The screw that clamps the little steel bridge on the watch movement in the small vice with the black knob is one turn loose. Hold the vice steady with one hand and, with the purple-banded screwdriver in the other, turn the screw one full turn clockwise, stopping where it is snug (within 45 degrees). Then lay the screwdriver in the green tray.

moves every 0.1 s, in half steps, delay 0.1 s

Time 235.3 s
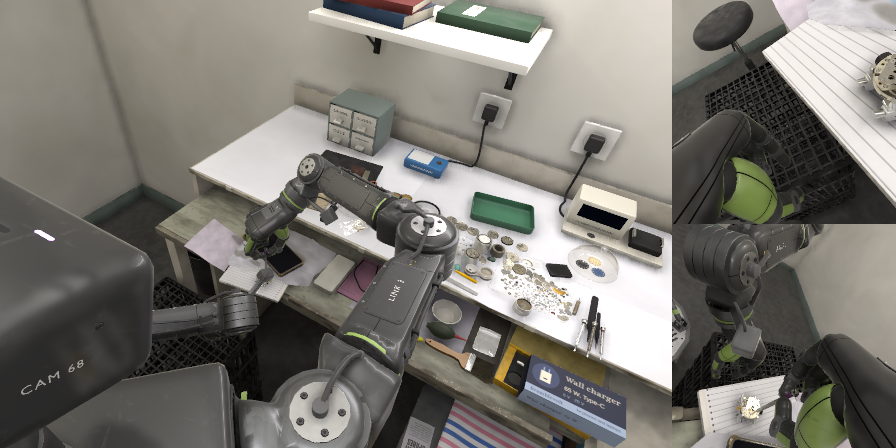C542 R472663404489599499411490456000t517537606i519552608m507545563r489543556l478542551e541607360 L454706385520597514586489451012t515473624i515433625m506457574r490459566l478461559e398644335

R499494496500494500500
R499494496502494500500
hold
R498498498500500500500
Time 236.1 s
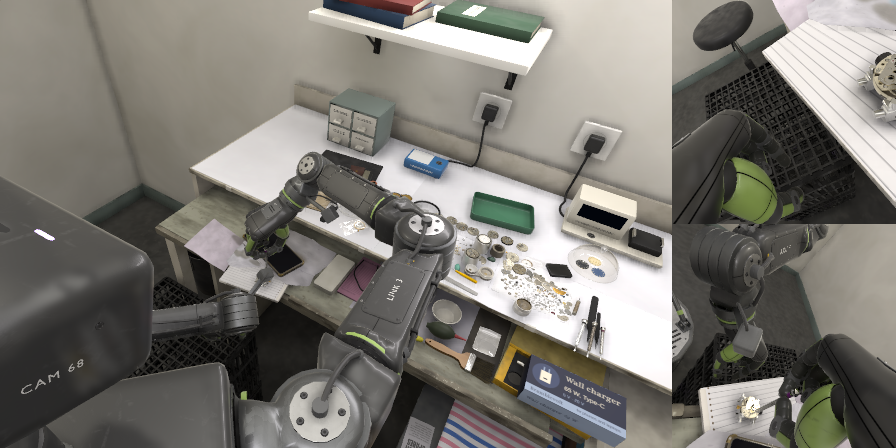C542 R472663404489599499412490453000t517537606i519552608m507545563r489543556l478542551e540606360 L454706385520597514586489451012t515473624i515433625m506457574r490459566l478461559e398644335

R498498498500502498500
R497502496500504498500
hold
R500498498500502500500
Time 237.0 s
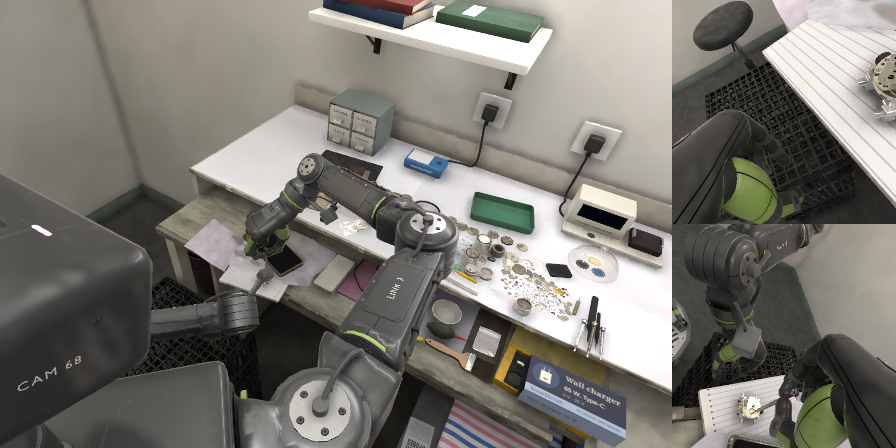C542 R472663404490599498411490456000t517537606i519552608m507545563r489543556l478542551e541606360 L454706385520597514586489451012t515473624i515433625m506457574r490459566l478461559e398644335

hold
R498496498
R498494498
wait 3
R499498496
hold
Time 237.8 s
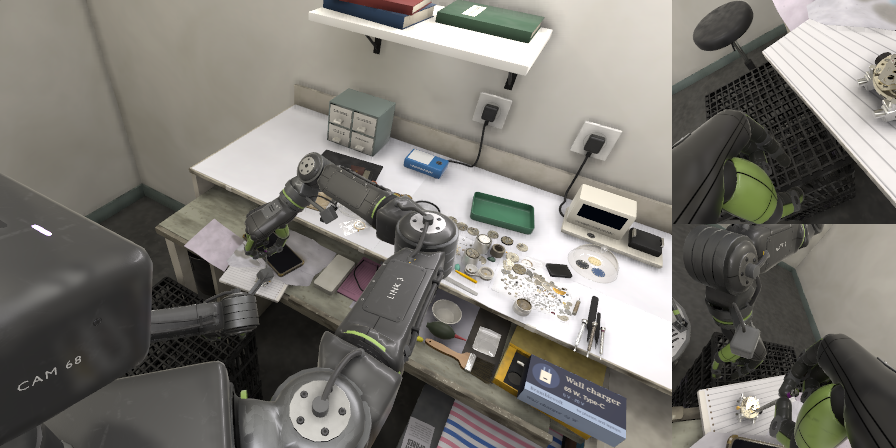C542 R472663404490599498411490456000t517537606i519552608m507545563r489543556l478542551e540606360 L454706385520597514586489451012t515473624i515433625m506457574r490459566l478461559e398644335

R500500498
hold
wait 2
R497496496
R498494498502500500500
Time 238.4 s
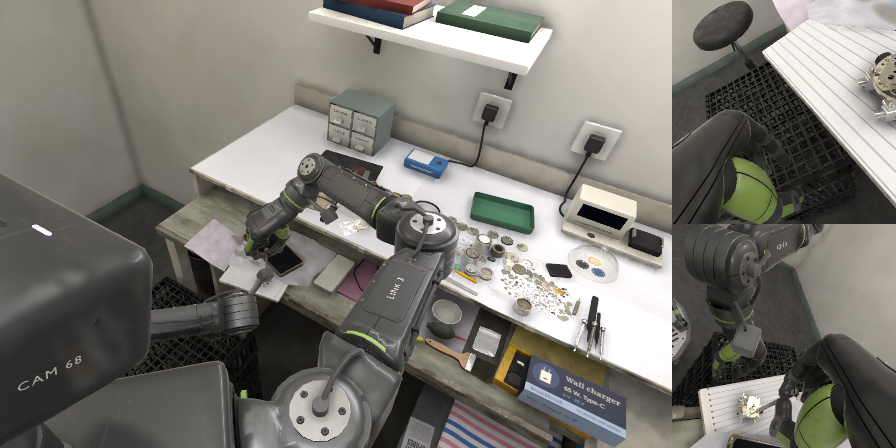C542 R472663405490599498411490456000t517537606i519552608m507545563r489543556l478542551e541606360 L454706385520597514586489451012t515473624i515433625m506457574r490459566l478461559e398644335

R496494499
R495496497
hold
hold
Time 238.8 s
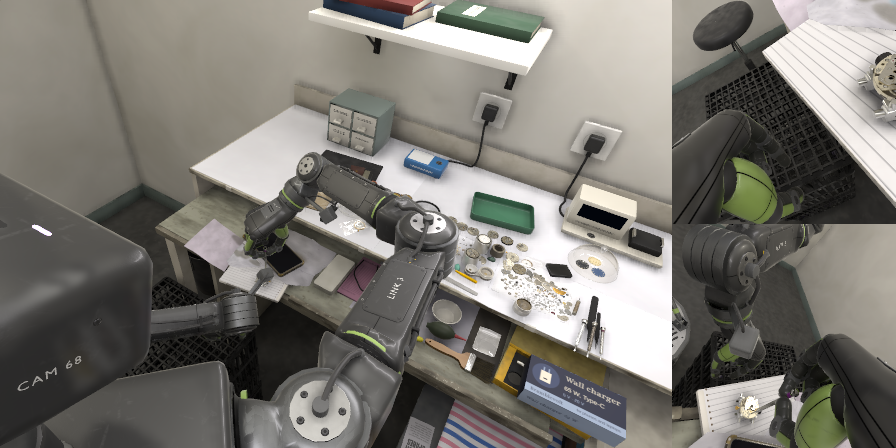C542 R472663405490599499411490456000t517537606i519552608m507545563r489543556l478542551e540606360 L454706385520597514586489451012t515473624i515433625m506457574r490459566l478461559e398644335

hold
R500498498
hold
R500498498
R500500498
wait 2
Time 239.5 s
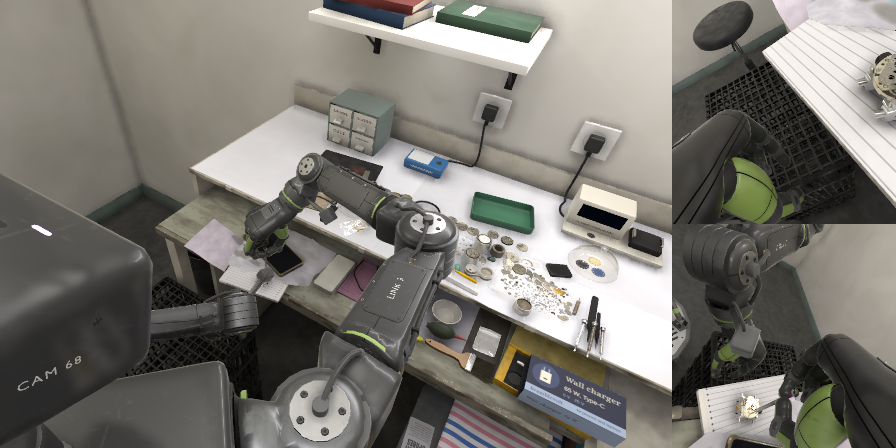C542 R472663405490599499411490456000t517537606i519552608m507545563r489543556l478542551e541606360 L454706385520597514586489451012t515473624i515433625m506457574r490459566l478461559e398644335

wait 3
R497500496
hold
R500500498t502504498i501496497
hold
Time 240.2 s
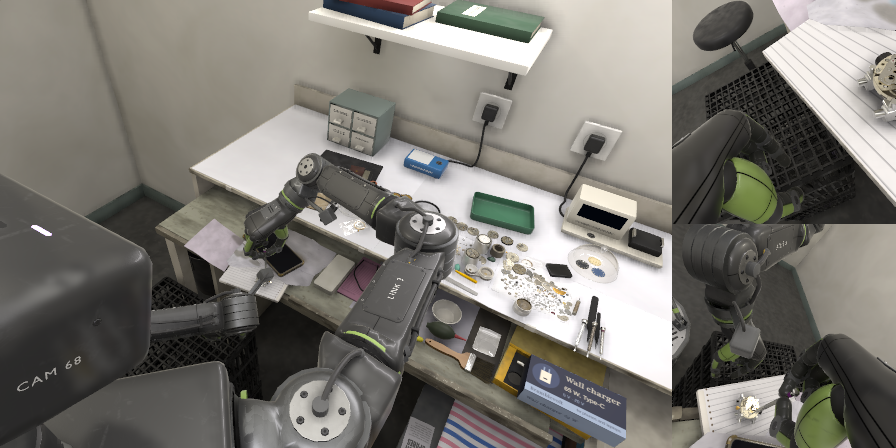C542 R472663405490599499411490456000t518537606i519552608m507545563r489543556l478542551e540606360 L454705385520597514586489451012t515473624i515433625m506457574r490459566l478461559e398644335

hold
hold
R497498496500498500500
R497498496500494500500
R500500498500492500500
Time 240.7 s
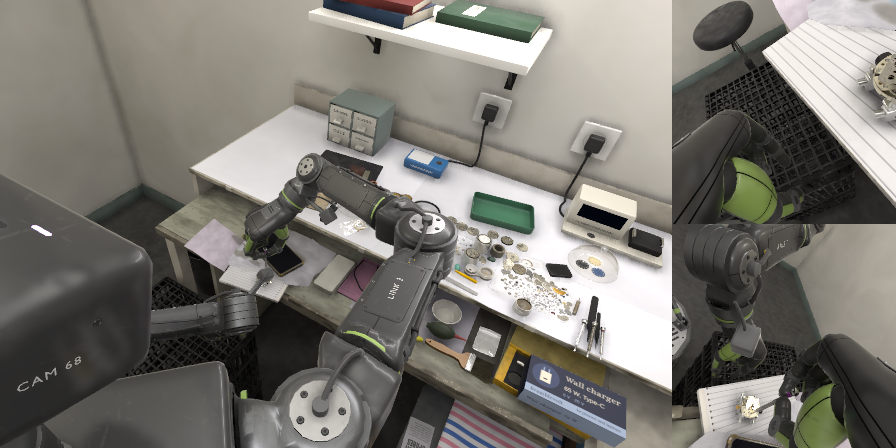C542 R472663405490599499411490455000t518537606i519552608m507545563r489543556l478542551e540606361 L454706385520597514586489451012t515473624i515433625m506457574r490459566l478461559e398644335

R499500496500492500500
R499498496500492500500
R500498498500490500500
R498498498500490500500
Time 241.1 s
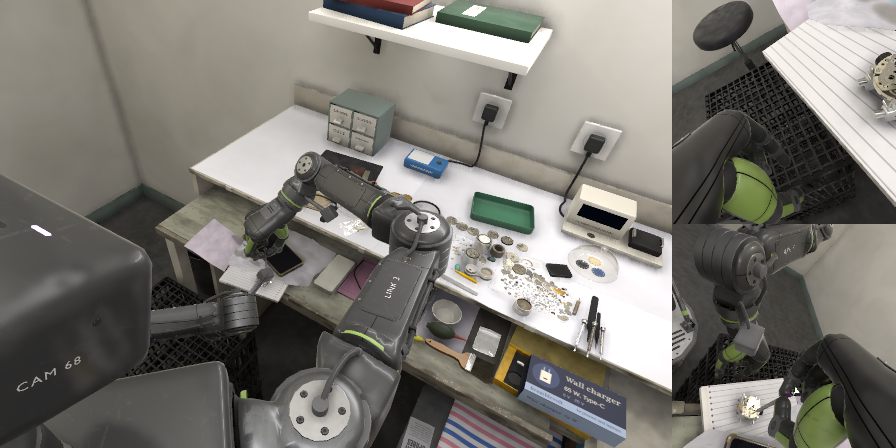C542 R472664404490599498415490448000t518537606i519552607m507545563r489543556l478542551e538607362 L454706385520597514586489451012t515473624i515433625m506457574r490459566l478461559e398644335

R497498496500490500500
R499498496500490500500
R500498498500492500500
R500500498500492500500
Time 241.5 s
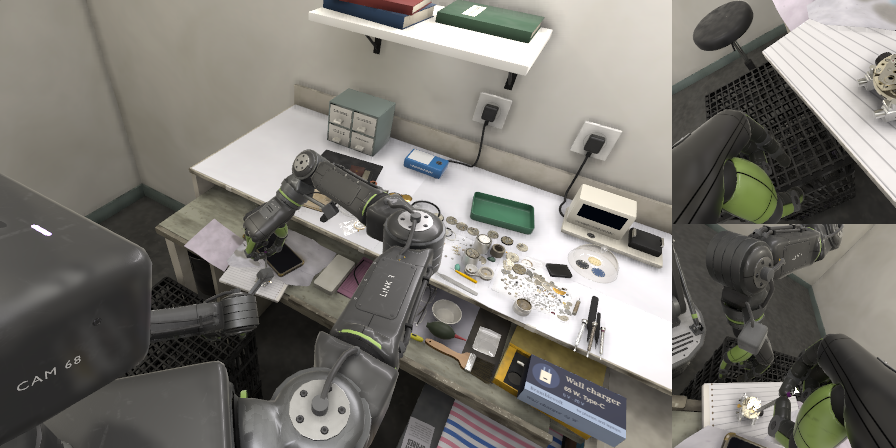C542 R472664404490599497419490443000t518537606i519552607m507545563r489543556l478542551e536607363 L454706385520597514586489451012t515473624i515433625m506457574r490459566l478461559e398644335

R497500496500492500500
R497498496500494500500
hold
hold
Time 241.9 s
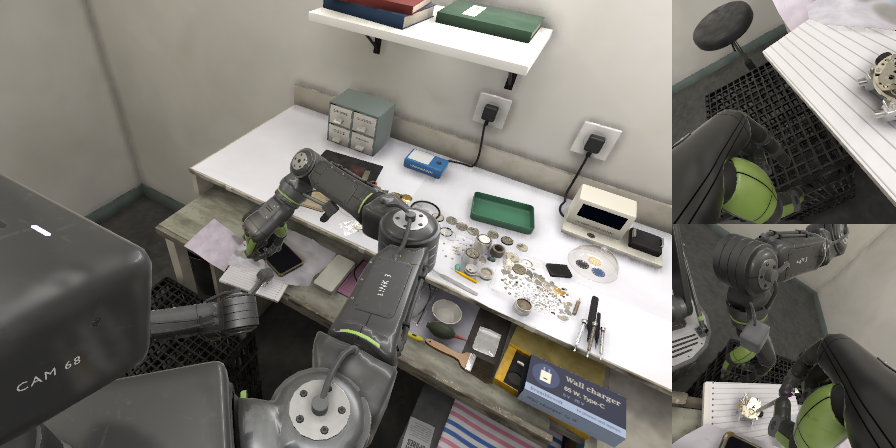C542 R472664404490599497421490439000t518537606i519552607m507545563r489543556l478542551e535607363 L454706385520597514586489451012t515473624i515433625m506457574r490459566l478461559e398644335

hold
L492480489496500499500
R500500498 L487462484493500495500t500504500i500496500
L487450484498500492500
L491446487508500490500
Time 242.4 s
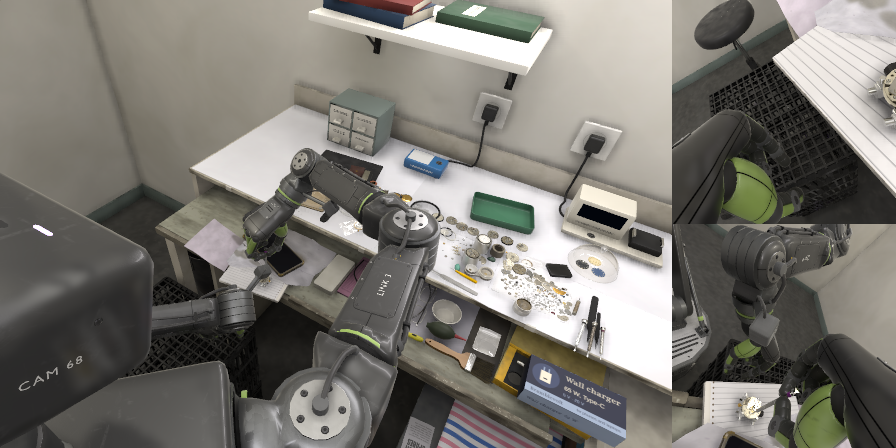C542 R472664404490599497421490439000t518537606i519552607m507545563r489543556l478542551e535607363 L453702384521597511586487451014t515473624i516432625m506457574r490459566l478461559e396643335

L496438491520502488500
L498434492530502488500
L501434494534500487500e470486504
L501434494534500487500e473484505
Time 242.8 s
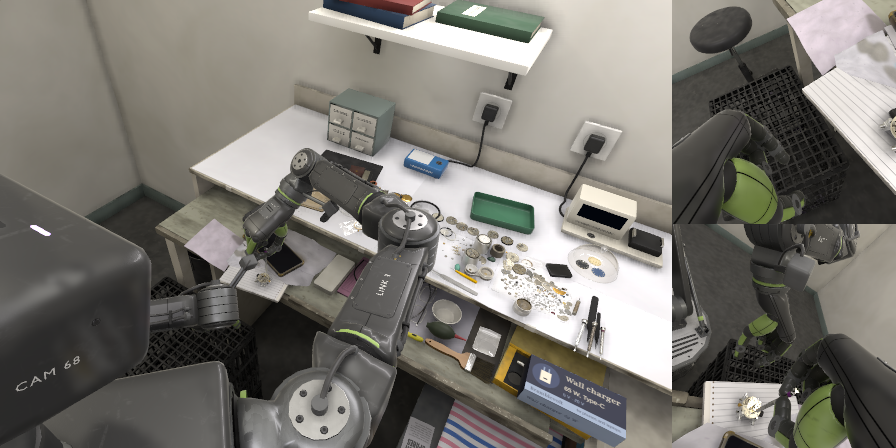C542 R472664404490599497421490439000t518537606i519552607m507545563r489543556l478542551e535607363 L453687382531591527584487448018t515476624i516429625m506457574r490459566l478461559e386640336

L502440498533502489500e476486505
Rt500504498 L505446503531508490500t500505500i499495500
L508456511527514493500
L512470518522520498500
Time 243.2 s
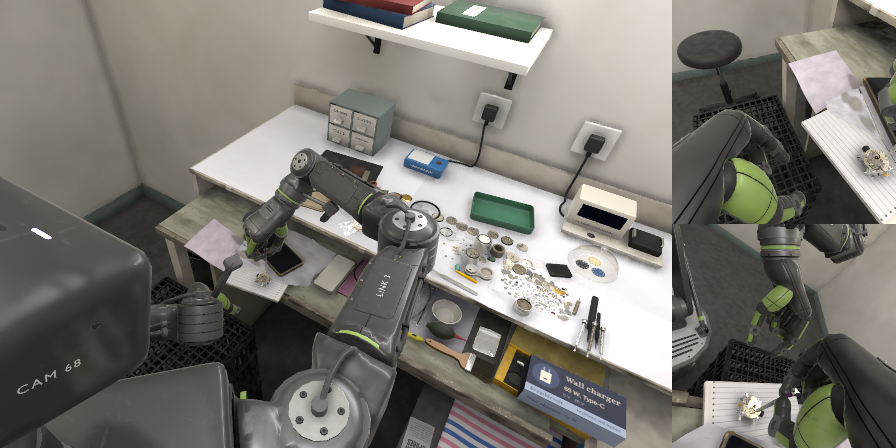C542 R472664404490599496421490439000t518537606i519552607m507545563r489543556l478542551e535608363 L454676383538581544582492443020t515477624i515428625m506457574r490459566l478461559e382638337

L515482525518528500500t500502500i500499500
L516490531515532503500
L517494533513534505500e480478504
L519494535513534505500e480476504
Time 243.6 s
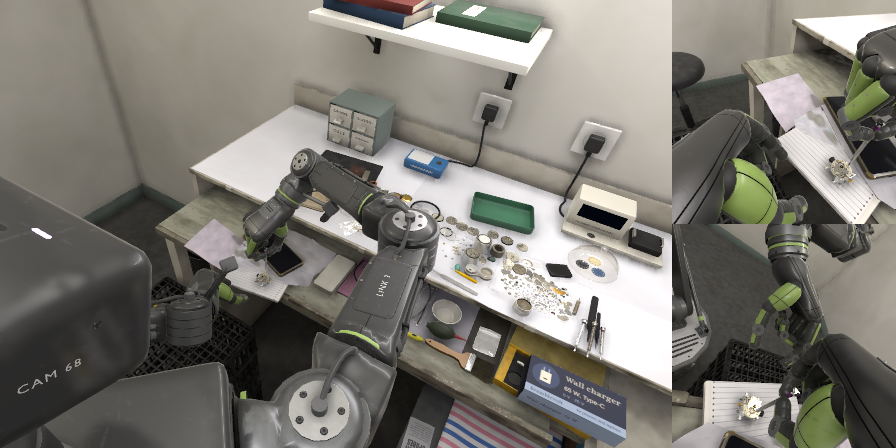C542 R472664404490599496421490439000t518537606i519552607m507545563r489543556l478542551e535608363 L458671390548575546567502426026t515481624i515425625m506457574r490459566l478461559e377634337

L520496531511528502500e491482504
L520498529509522502500
L520500527506516501500
L521502524504508499500
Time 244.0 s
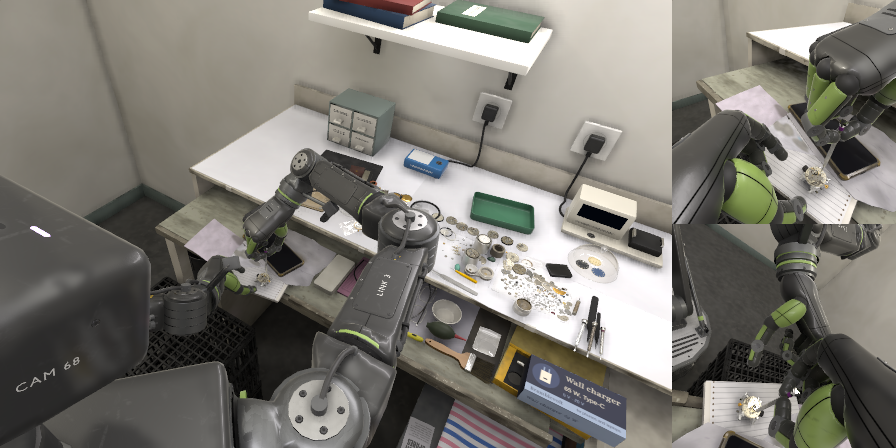C542 R472664404490599496421490439000t518537606i519552607m507545563r489543556l478542551e535608363 L463671397555573541552509415026t515482624i515425625m506457574r490459566l478461559e376631338

L520504518
L519506515
L514508509
L511510506
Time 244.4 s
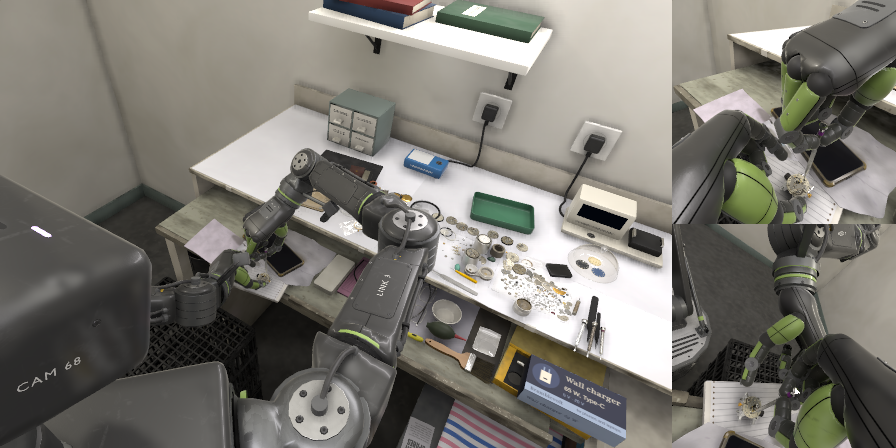C542 R472664404490599497421490439000t518537606i519552607m507545563r489543556l478542551e535608363 L467672401556572541550510414026t515482624i515425625m506457574r490459566l478461559e380632339

L507510503
L506510499
L502510500
L500510498e504498501
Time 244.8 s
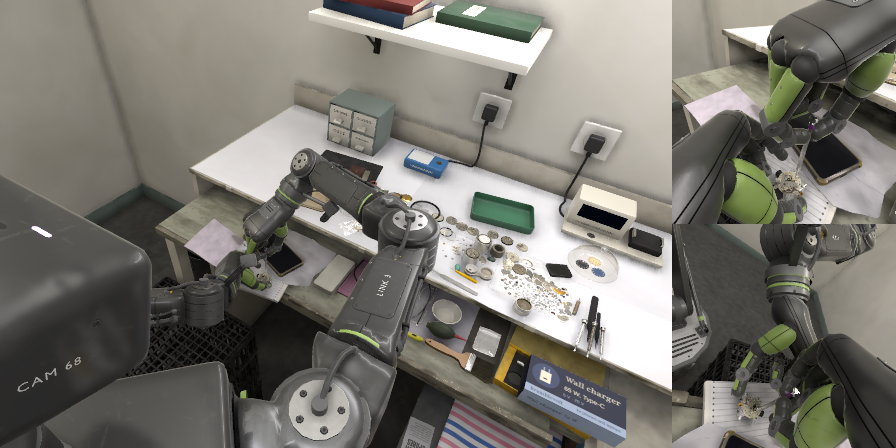C542 R472664404490599497421490439000t518537606i519552607m507545563r489543556l478542551e535608363 L470675402556572541550510414026t515482624i515425625m506457574r490459566l478461559e383634338

L498506498e502498502
L498504498
hold
hold
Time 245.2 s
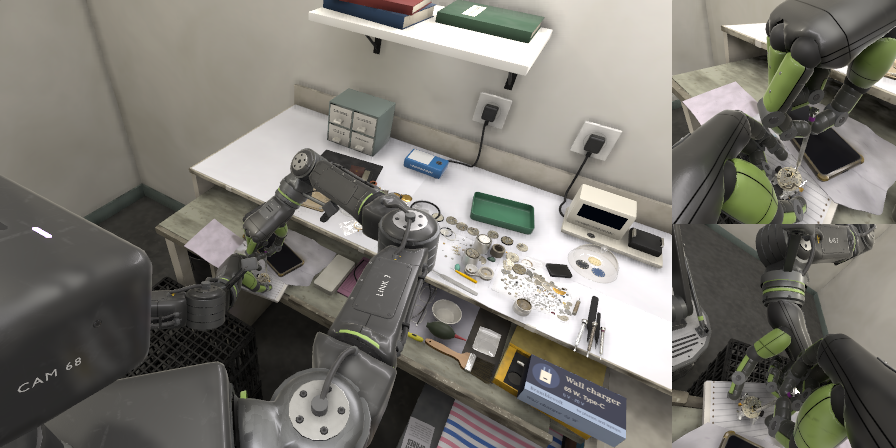C542 R472664404490599496421490439000t518537606i519552607m507545563r489543556l478542551e535608363 L470677402556572541550510414026t515481624i515425625m506457574r490459566l478461559e383634339

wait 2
L500498498
Lt499495500i500505500
hold
Li500505500
Lt500496500i500505500
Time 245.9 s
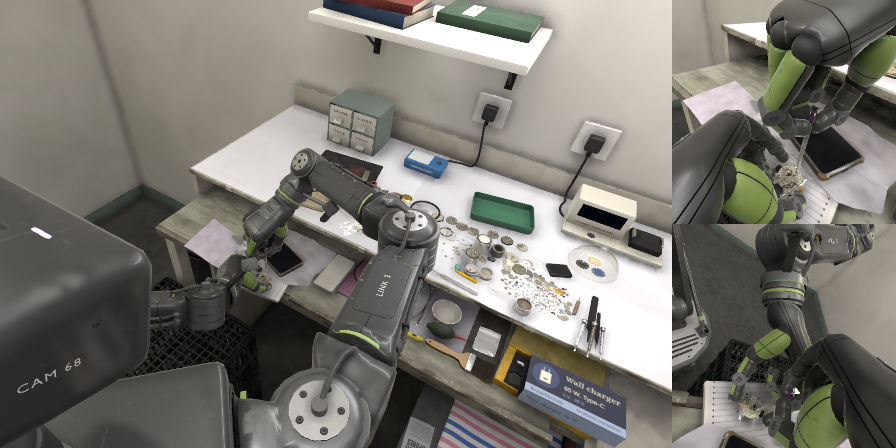C542 R472664404490599496421490439000t518537606i519552607m507545563r489543556l478542551e535608363 L470677402556572541550510414020t515478624i515429625m506457574r490459566l478461559e383634339

Lt500496500i500505500
Li500505500
L500498498t499501500i500505500
Li500505500
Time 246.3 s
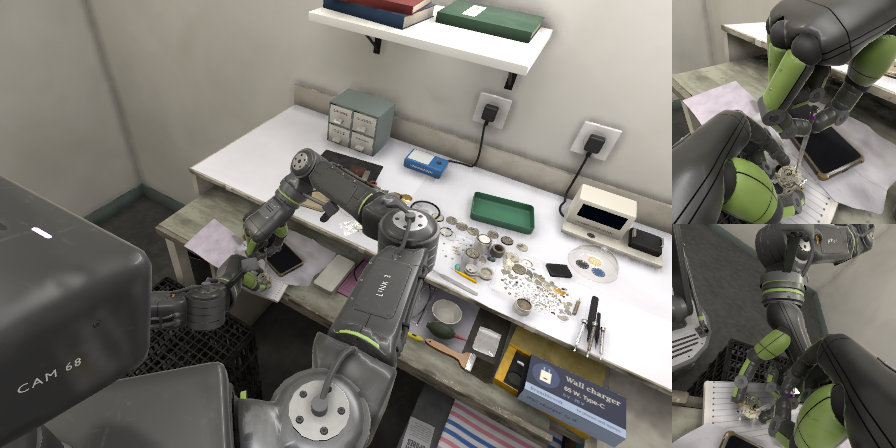C542 R472664404490599496421490439000t518537606i519552607m507545563r489543556l478542551e535608363 L470677402556572541550510414014t516475624i515434625m506457574r490459566l478461559e383634339

Lt500497499i500503499m500500499r500500499
Lt500496499m500500498r500500498l501500499
Lt500495500i501503499m500500497r500500497l501500498
Lt500496500
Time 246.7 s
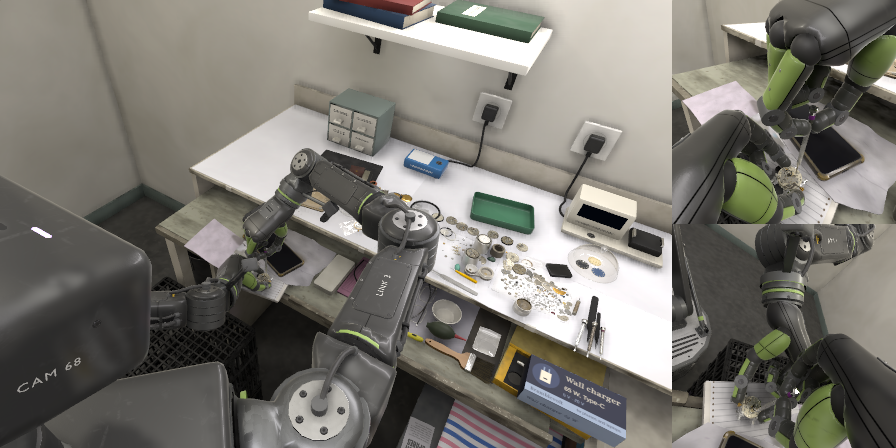C542 R472664404490599496421490439000t518537606i519552607m507545563r489543556l478542551e535608363 L470677402556572541550510414014t515475624i515435625m506457573r491459565l479461559e383634339

hold
hold
R500498498502502500500
R499498496502504500500
R499498496500508500500
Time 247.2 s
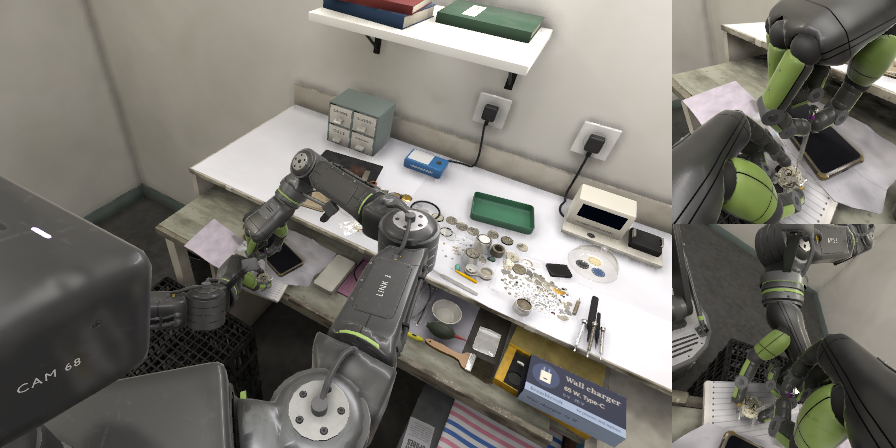C542 R472664404490599497421490440000t518537606i519552607m507545563r489543556l478542551e535608363 L470677402556572541550510414013t516474625i516435625m507457571r491460563l479461557e383634339

R498498498500510500500e507494496
R498498498500510500500t500505498i501496498
R498498498500510500500
R500498498500510500500
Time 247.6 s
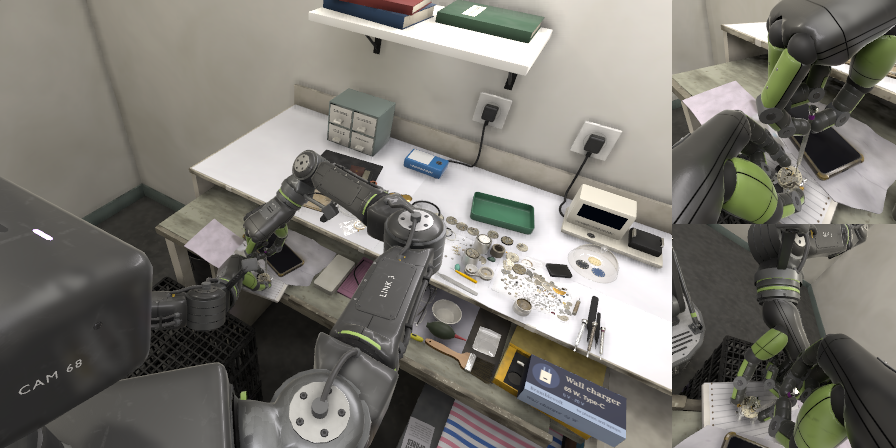C542 R472664404490599498417490445000t518537606i520552608m507545563r489543556l478542551e537607362 L470677402556572541550510414013t516474625i516435625m507457571r491460563l479461557e383634339

R500498498500510500500
R500498498500510500500
R497498496500510500500
R499498496500510500500
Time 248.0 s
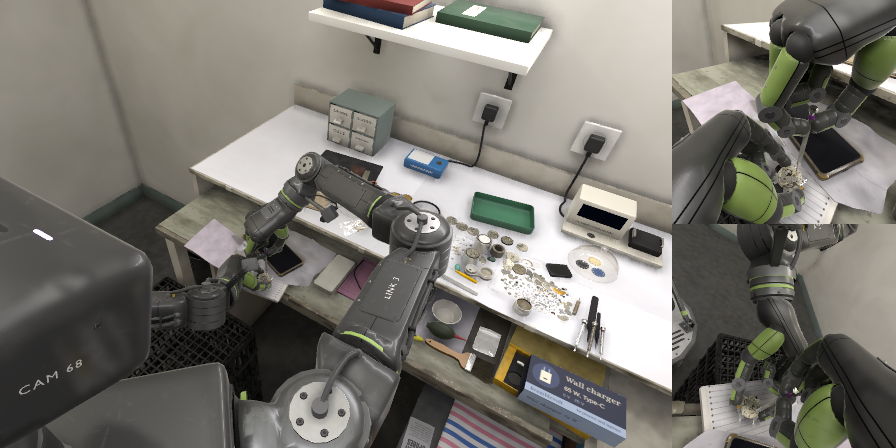C542 R472664404489599498413490452000t517537606i520552608m507545563r489543556l478542551e540607361 L470677402556572541550510414013t516474625i516435625m507457571r491460563l479461557e383634339

R500498498500510500500
R498498498500510500500
R498500498500510500500
R500498498500510500500
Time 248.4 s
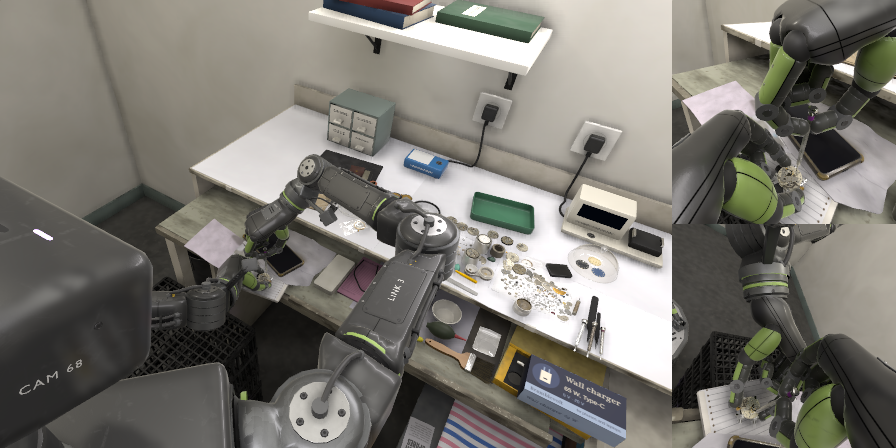C542 R472664405489599499409490459000t517537606i520552608m507545563r489543556l478542551e542607360 L470677402556572541550510414013t516474625i516435625m507457571r491460563l479461557e383634339

R500498498500510500500
R500498498502510500500
R498498498502510500500
R499498496500510500500
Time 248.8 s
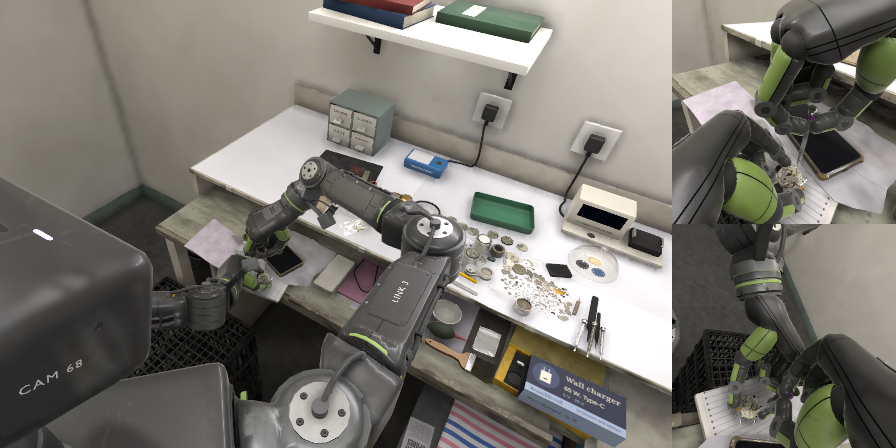C542 R472664405489599500407490465000t517537606i520552608m507545563r489543556l478542551e543606359 L470677402556572541550510414013t516474625i516435625m507457571r491460563l479461557e383634339

R500500498500510500500
R500500498500510500500
R498498498500510500500
R497498496500510500500
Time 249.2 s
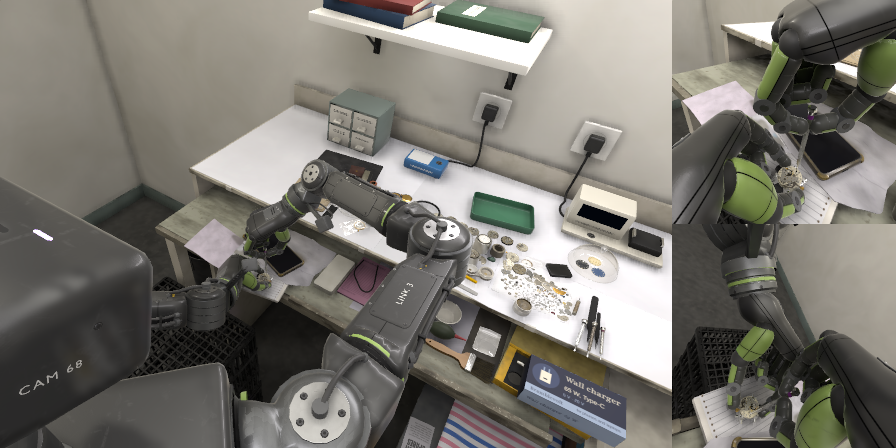C542 R472664405489599501405490472000t517537606i520552608m507545563r489543556l478542551e545606357 L470677402556572541550510414013t516474625i516435625m507457571r491460563l479461557e383634339

R500498498500510500500e507490496
R500498498500510500500e505490497
R497500496500510500500e505498497
R498500498500510500500
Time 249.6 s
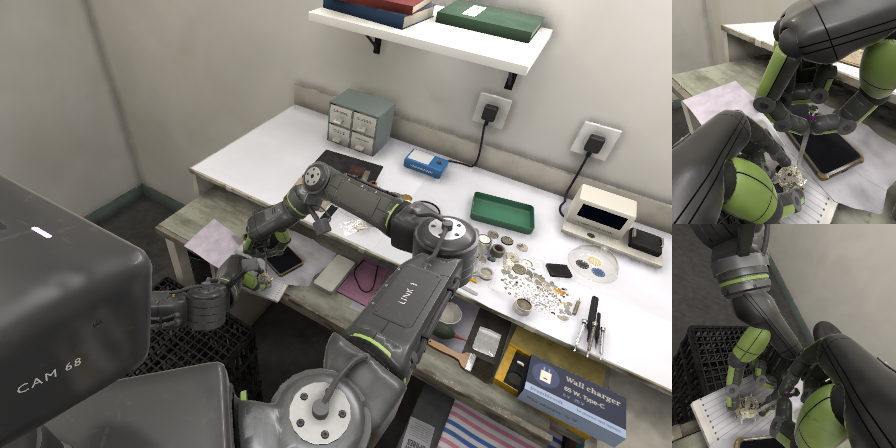C542 R472664405489599501403490479000t517537606i520552608m507545563r489543556l478542551e547605356 L470677402556572541550510414013t516474625i516435625m507457571r491460563l479461557e383634338

R500498498500510500500
R500498498500510500500
R500498498500510500500
R500498498502510500500
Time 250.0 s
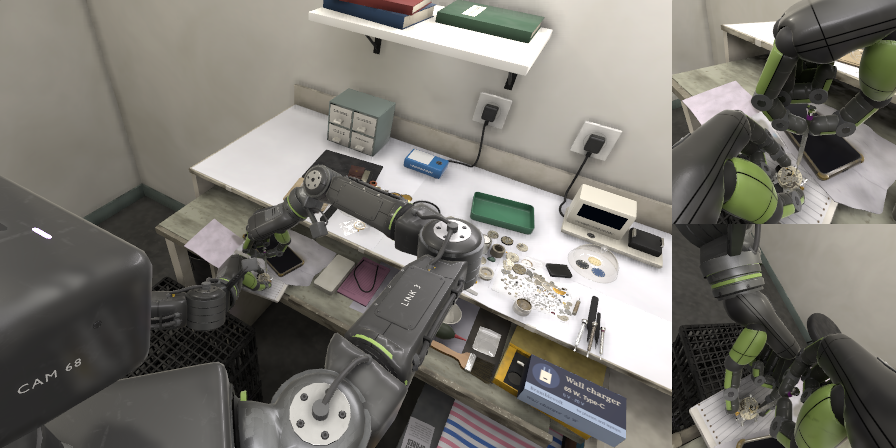C542 R472664405489599502401490487000t517537606i520552608m507545563r489543556l478542551e549605355 L470677402556572541550510414013t516474625i516435625m507457571r491460563l479461557e383634339

R499500496500510500500
R500500498500510500500
R500500498500510498500
R498500498500510500500
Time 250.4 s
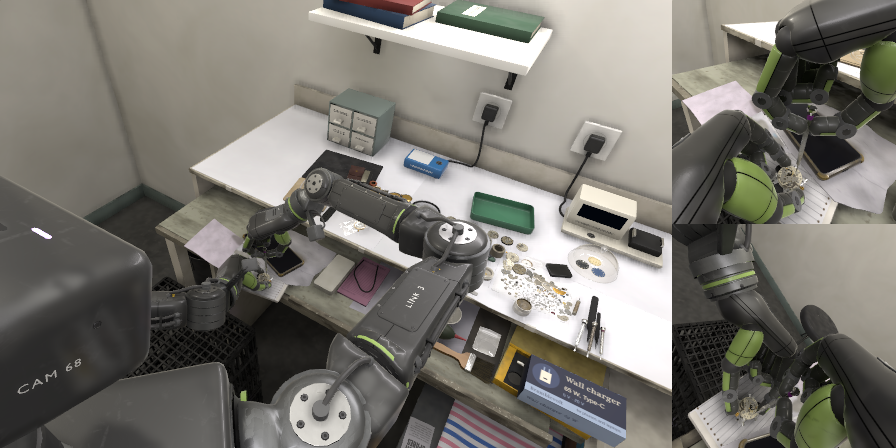C542 R472664405489599503401490494000t517537606i520552608m507545563r489543556l478542551e550604354 L470677402556572541550510414013t516474625i516435625m507457571r491460563l479461557e383634339

R498498498500510500500
hold
hold
hold
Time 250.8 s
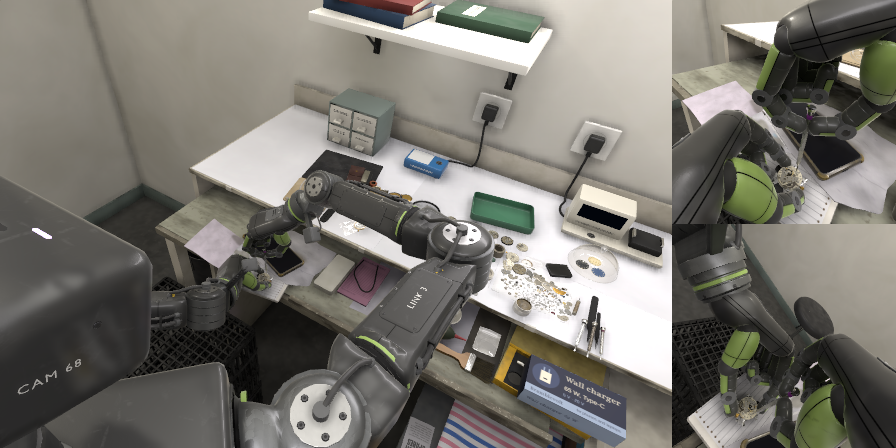C542 R472664405490599503401490500000t517537606i520552608m507545563r489543556l478542551e551604353 L470677402556572541550510414013t516474625i516435625m507457571r491460563l479461557e383634339

R500500498500502500500
R500500498500504500500t503505498i500496498
R499500496502508500500
R500500498502510500500
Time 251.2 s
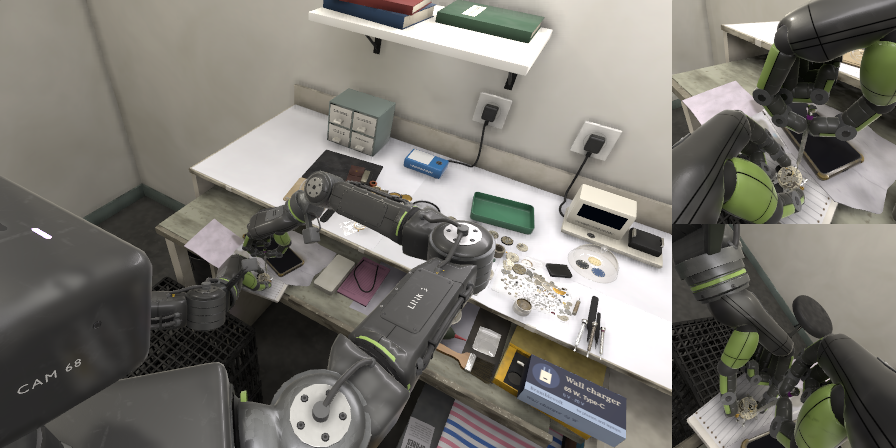C542 R472664405490599504401490503000t518537606i519552608m507545563r489543556l478542551e552604352 L470677402556572541550510414013t516474625i516435625m507457571r491460563l479461557e383634339

R500500498500510500500
R500500498500510500500
R499500496500508500500
R497500496500508500500
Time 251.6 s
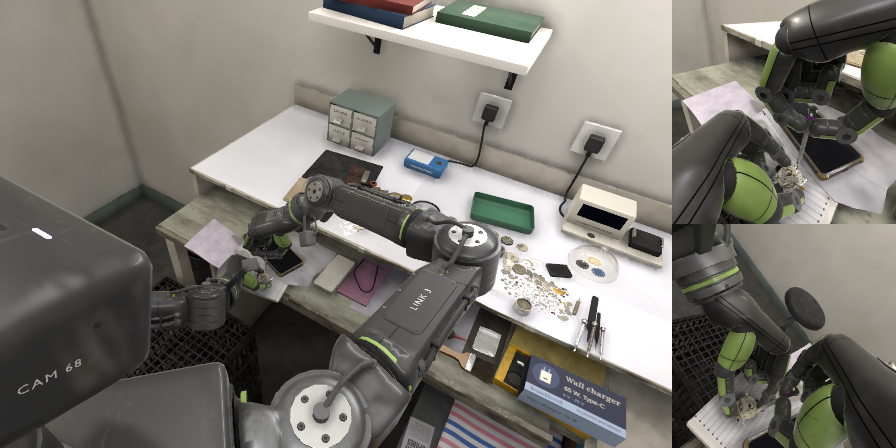C542 R472664405490599505401489510000t518537606i519552608m507545563r489543556l478542551e553603351 L470677402556572541550510414013t516474625i516435625m507457571r491460563l479461557e383634339

R498500498500510498500
R500500498500510498500
R499500496500510500500
R500500498500510500500
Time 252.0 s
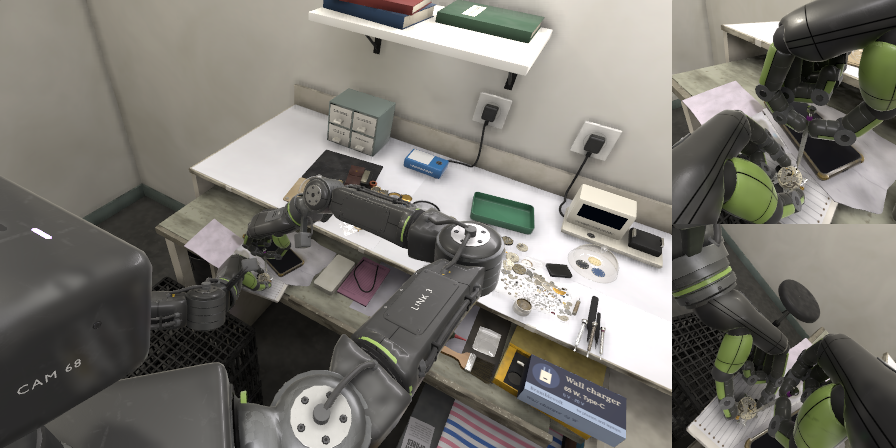C542 R472664405491599505402490516000t518537606i519552608m507545563r489543556l478542551e554602351 L470677402556572541550510414013t516474625i516435625m507457571r491460563l479461557e383634338

R500500498500510500500
R499498496500510500500
R499498496500510500500
R498498498502510500500e502490498
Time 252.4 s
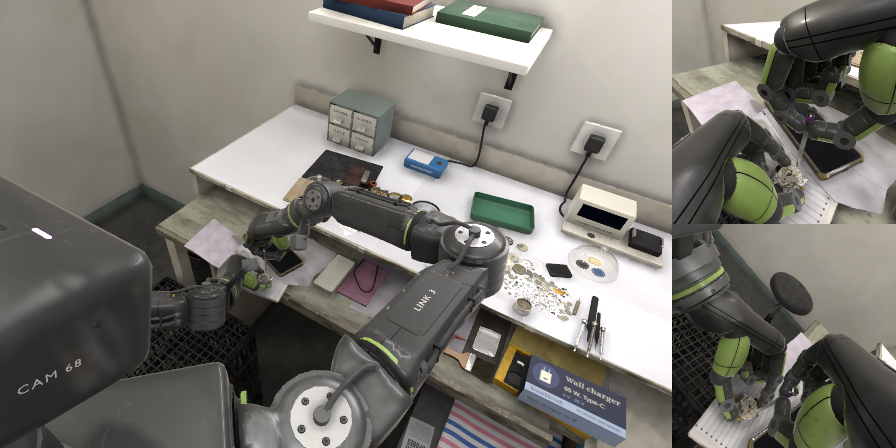C542 R472664405491599506404490525000t519537606i519552608m507545563r489543556l478542551e555601350 L470677402556572541550510414013t516474625i516435625m507457571r491460563l479461557e383634339

R498498498502510500500
R498500498500508500500
R500500498500508500500
R499500496500510500500
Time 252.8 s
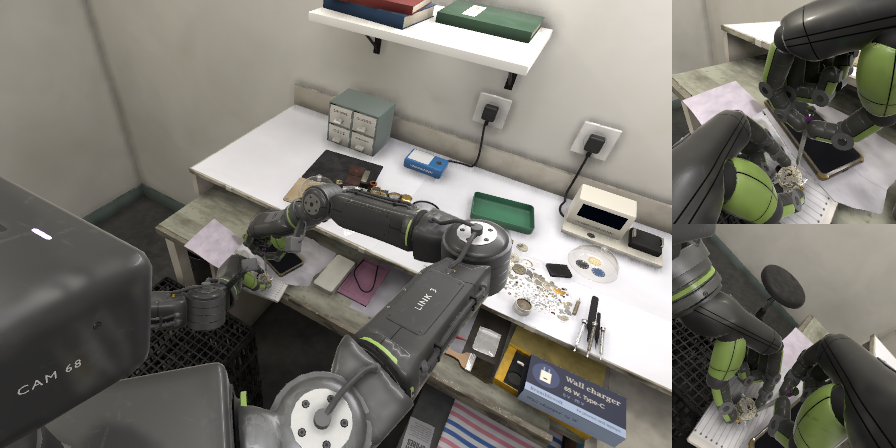C542 R472664405491599507405490531000t519537606i519552608m507545563r489543556l478542551e555600349 L470677402556572541550510414013t516474625i516435625m507457571r491460563l479461557e383634339

R499498496500510500500
R500498498500510500500t500505498
R500500498500510498500
R500500498500510498500
